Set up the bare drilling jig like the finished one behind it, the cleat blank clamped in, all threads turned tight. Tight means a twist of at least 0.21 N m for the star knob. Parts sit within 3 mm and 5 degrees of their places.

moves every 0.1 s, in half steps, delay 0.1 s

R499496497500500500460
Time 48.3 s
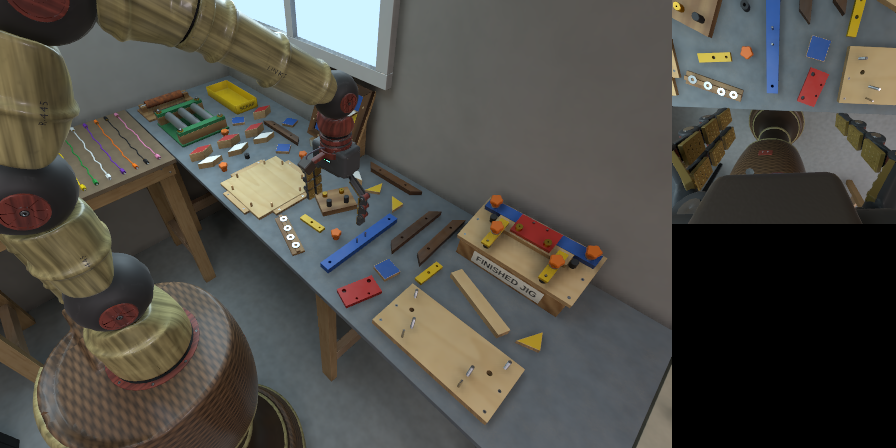C546 R500640402499600499572500431132e426517351

R499500506500498500460
R497506519503494499460
R496518543503486499500
R494528567501478498500
R492536584500472500460
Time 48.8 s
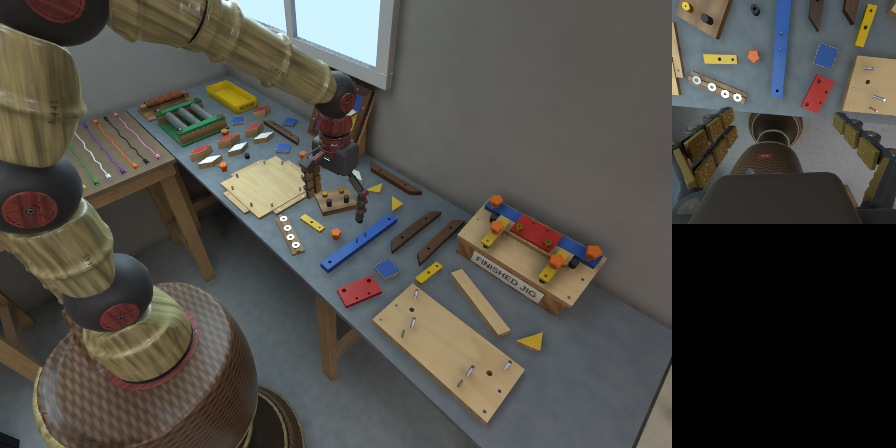C546 R499643409500600500577500436124e428518354

R492538593500466500460
R492540597503462499460
R490540596503462499460
R491540595503464499460
R493540596503462499460
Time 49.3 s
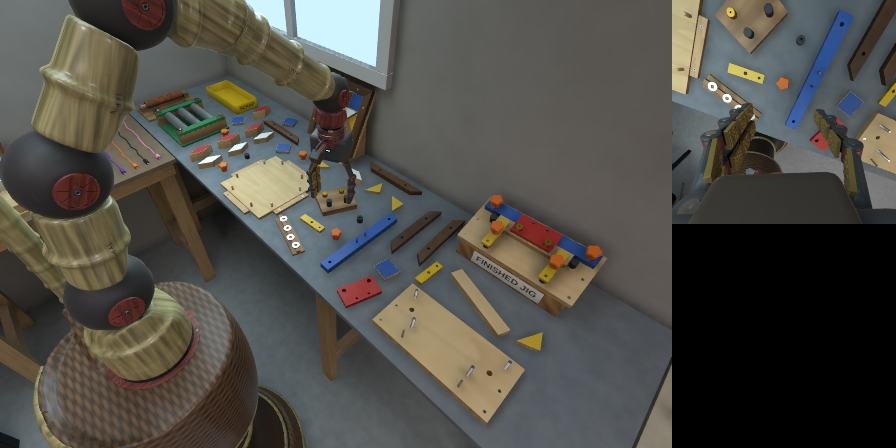C546 R498654434500600499593500464079e437525370

R492544593503462499460
R493548587503462499463
R495554579502462501500
R495560570502462501500
R496560554503466499500
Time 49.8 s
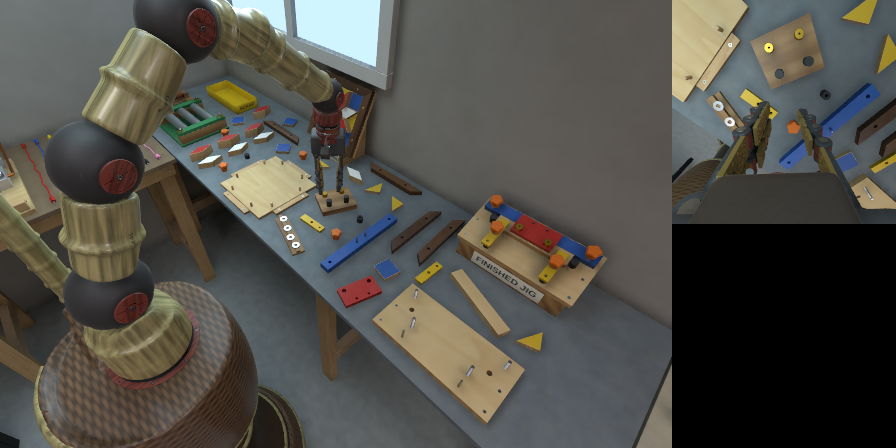C546 R496668458500600498600500498034e444536388

R497554541503470499500
R498540526503476499500
R499528515503484499500
R501512507
R502502501
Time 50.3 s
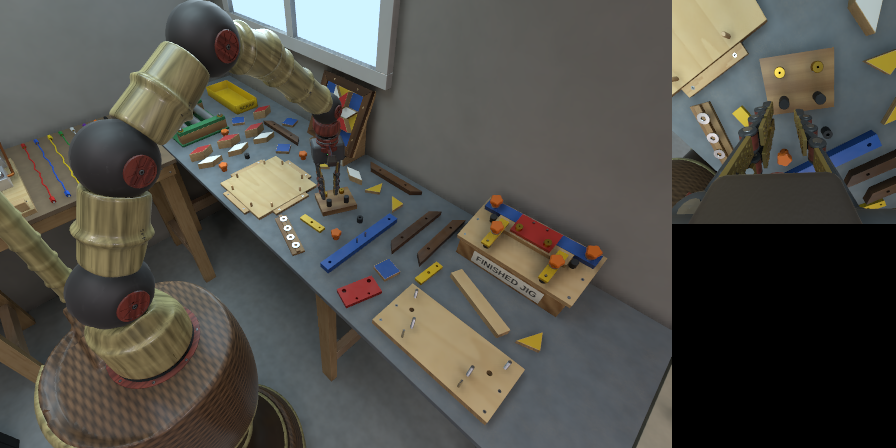C546 R495681467500600499598500520028e447546399

R501496498
R499496497502500501500
R499496497
hold
hold
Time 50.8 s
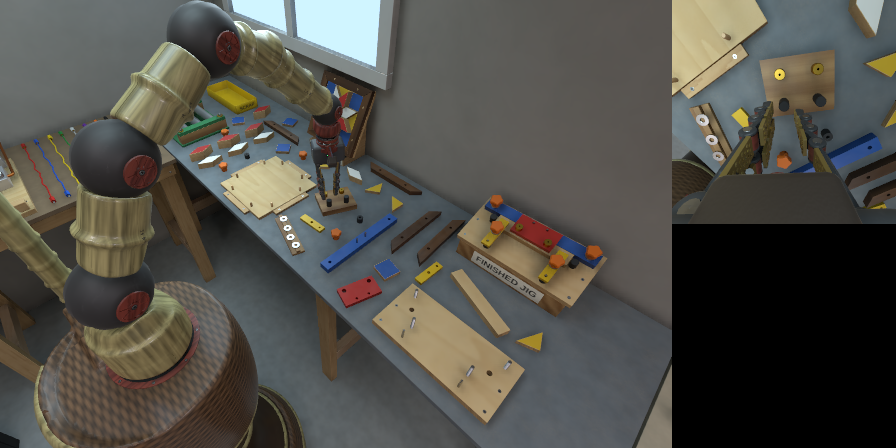C546 R495681468500600500598500520028e448547399

hold
hold
R500494496
R501492494
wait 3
R499512502
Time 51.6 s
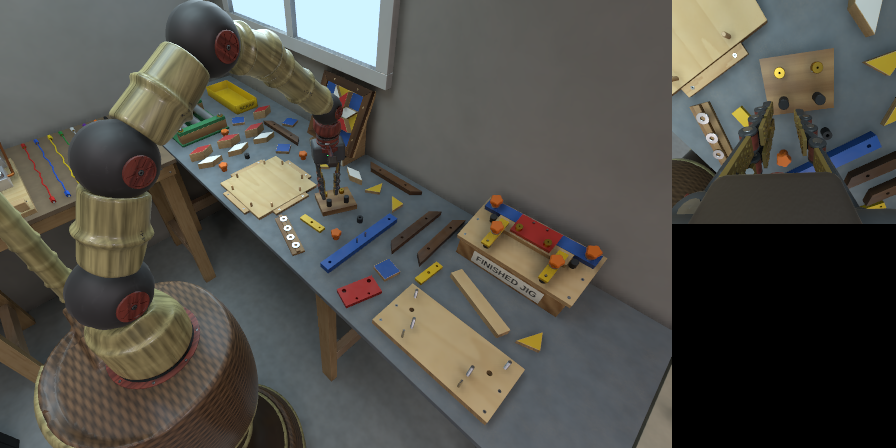C546 R495680467500600500598500520028e448546399

R498526504
R498538504
R499538502
R499532497
R499518497
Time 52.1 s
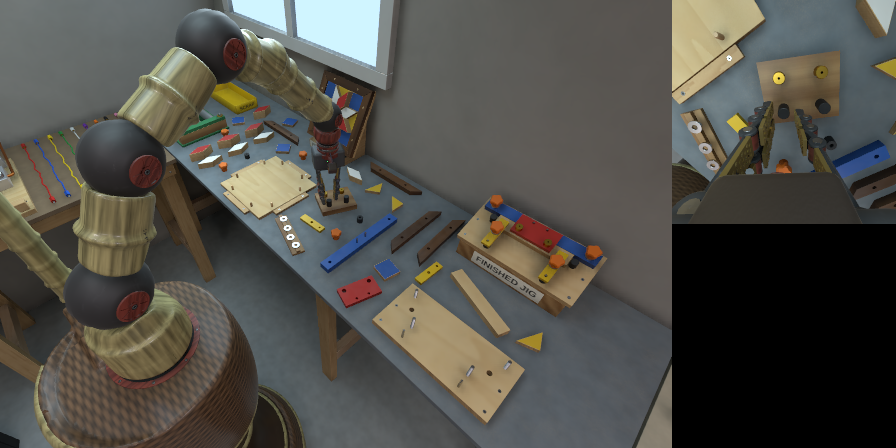C546 R495687469500600500598500520028e449551402

R500508496
hold
hold
R499496497501500498481
hold
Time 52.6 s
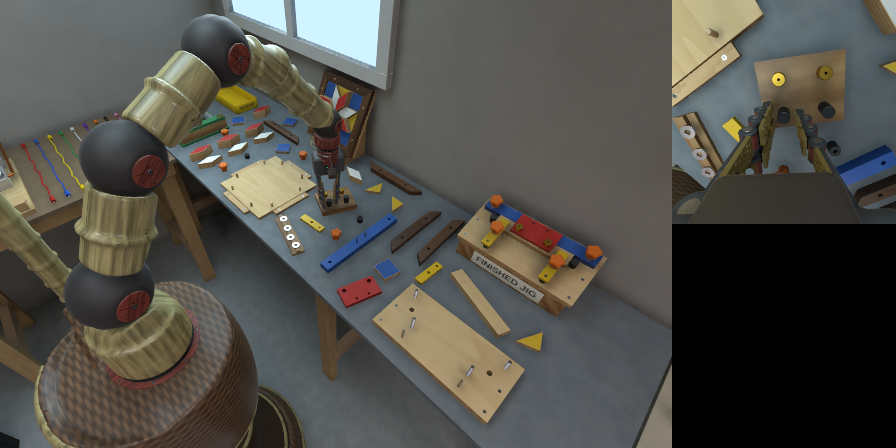C546 R495691468500600500598500520028e450552403

R499496497500500500500
hold
hold
hold
hold
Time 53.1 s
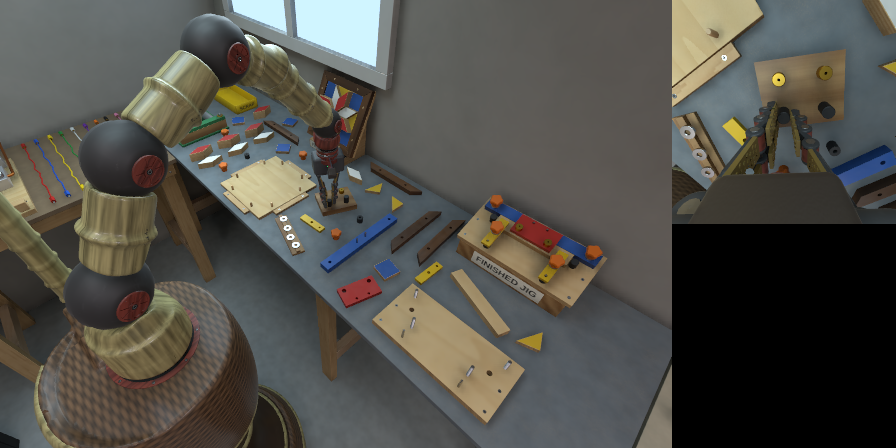C546 R495691468500600500598500520016e450552403

hold
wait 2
R499486497
R499474497
R501460498
R500452496
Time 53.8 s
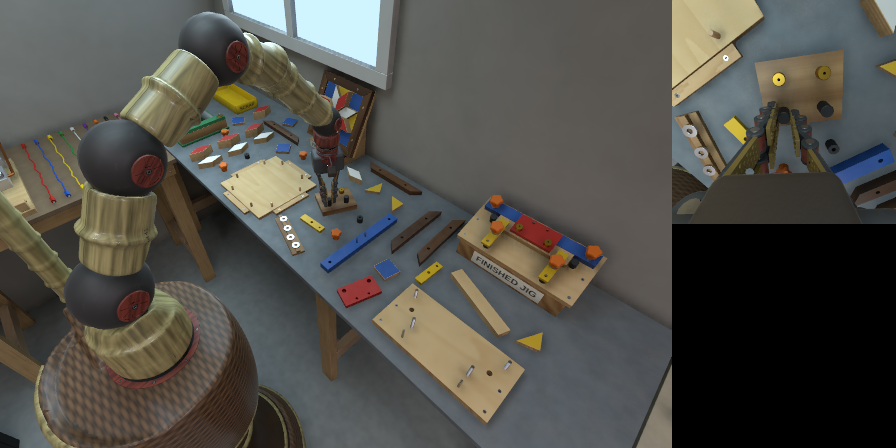C546 R495689469500600500598500520016e449551402

R502438492
R507434483
R520440463
R532456440
R540472419
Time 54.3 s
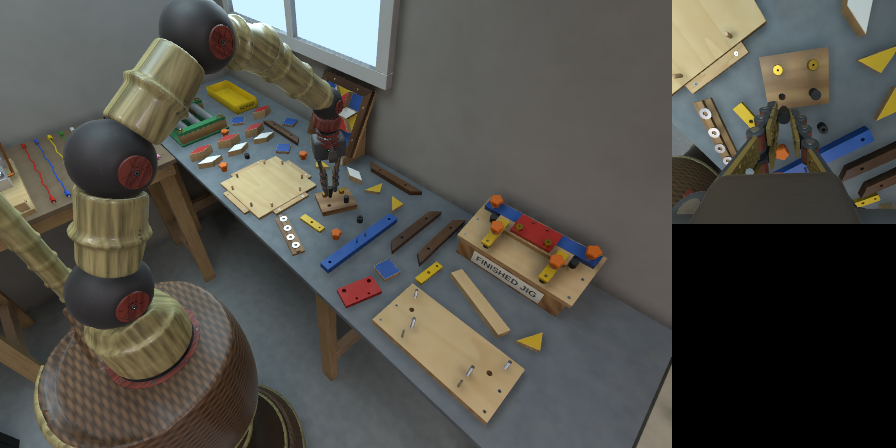C546 R497674465500600500598500520016e447543396

R547486407
R549494402
R549496402
R549496402
R549498402
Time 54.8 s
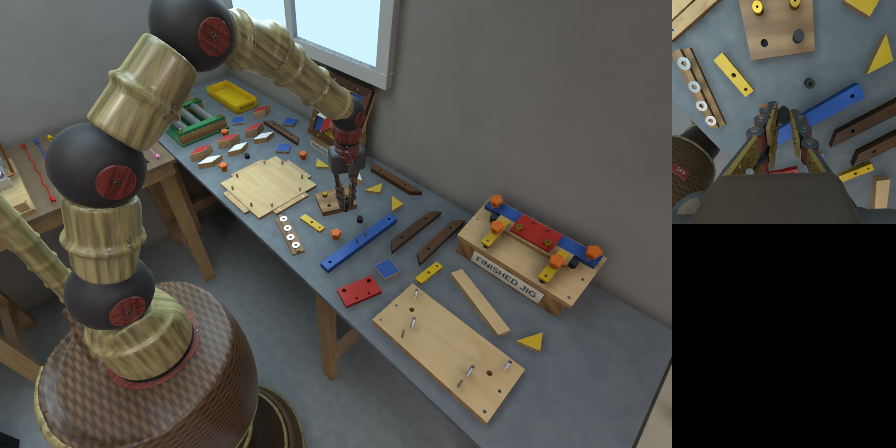C546 R509671442500600501598500520016e450537382

R549498402
R550498400
R549496402
R549498402
R549498402
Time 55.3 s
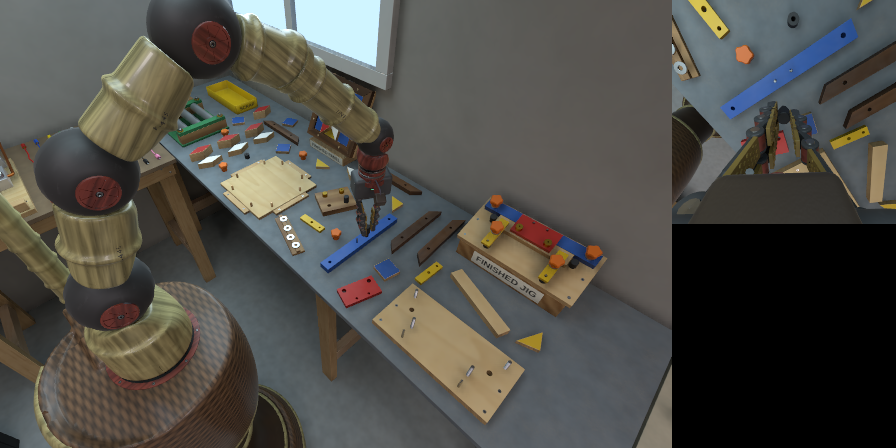C546 R522671416499600501598500520016e455534370

R549498402
R548496403
R548496403
R548496403
R547498405
